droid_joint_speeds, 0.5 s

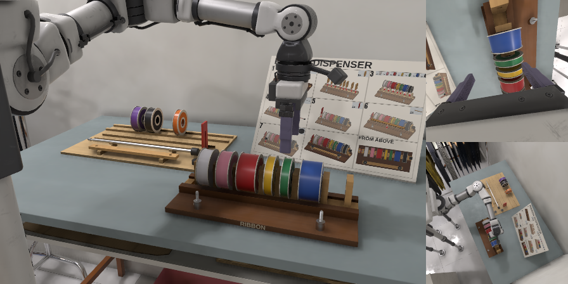R joints -14 108 95 104 74 81 -6, 628 -308 143, 1 0 -100, -99 -14 -1, 104. Torso joints 608. Base. Camera -62 -500 383, 83 45 -33, 47 -88 -2

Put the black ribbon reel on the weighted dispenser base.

[-0.54, -0.01, -0.04, 0.10, 0.02, 0.01, 0.44, 0.05, 0.000, 0.000, 0.000, 0.000]
